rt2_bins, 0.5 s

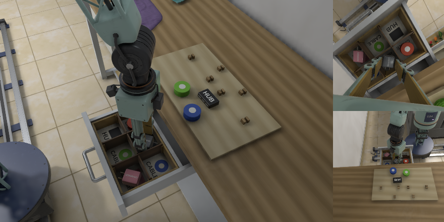R 647 -419 65, 0 0 -100, 68 73 0, 52. Base. Camera 495 -850 755, 30 55 -78, 88 -47 0

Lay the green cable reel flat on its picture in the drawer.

0 149 136 200 127 127 126 146 128 128 128
